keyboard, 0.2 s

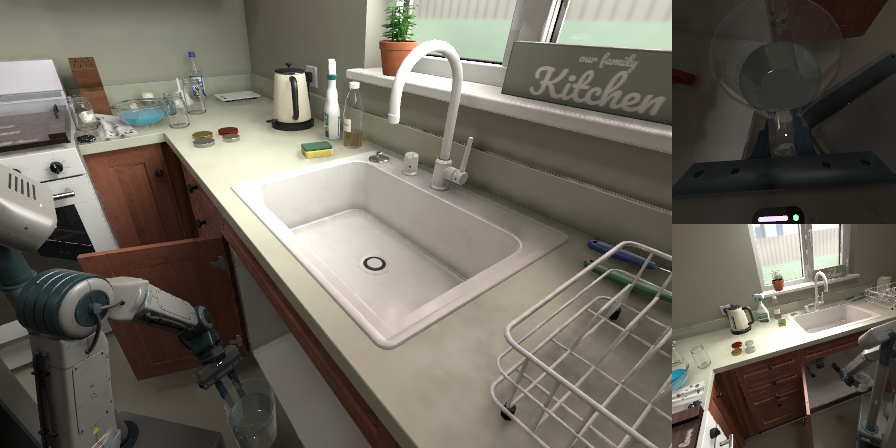R -254 841 512, 45 80 -40, -65 -1 -76, 22. Camera 1318, 0 52 85, 100 0 0

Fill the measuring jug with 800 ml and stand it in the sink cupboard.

> x22
